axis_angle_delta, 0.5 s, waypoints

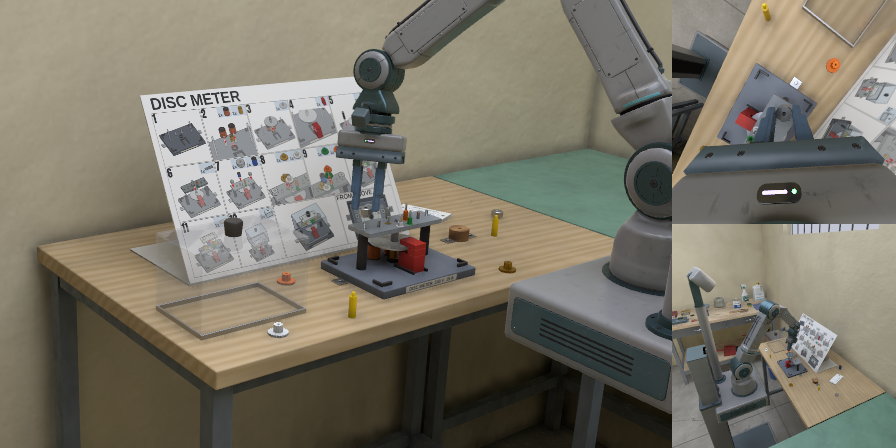R 488 228 135, -14 17 -98, 79 61 0, 24. Base. Camera -737 1322 631, 73 -61 -31, -63 -78 5

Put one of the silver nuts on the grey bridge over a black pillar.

position: 0.0 0.0 -0.5; rotation: -0.42 -0.56 -0.72 0.2; gripper: 2.0
base: 0.0 0.0 0.0
